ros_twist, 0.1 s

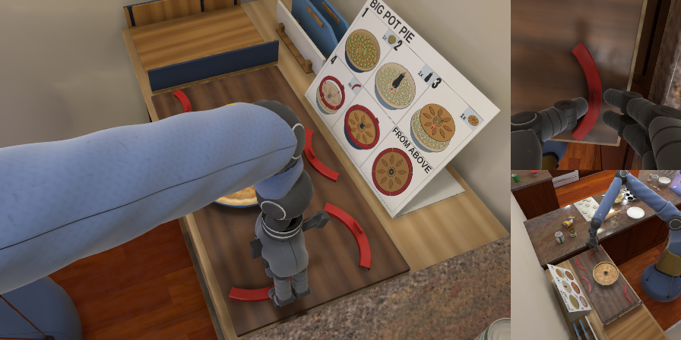R 427 -827 68, 0 -1 -100, -50 -86 1, 18, tips 0 -21 176, 15 19 178, -15 19 178. Base. Camera 113 -999 819, 51 36 -78, 58 -81 0

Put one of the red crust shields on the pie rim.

twist: {linear: {x: 0.000, y: 0.001, z: -0.045}, angular: {x: 0.00, y: 0.00, z: 0.00}}
gripper: {position: 0.010}
thumb: {thumb_x: 0.000, thumb_y: 0.009, thumb_z: 0.000}
index: {index_x: 0.000, index_y: -0.012, index_z: 0.000}
middle: {middle_x: 0.000, middle_y: -0.012, middle_z: 0.000}
cmd_vel: {linear: {x: 0.000, y: 0.000}, angular: {z: 0.00}}
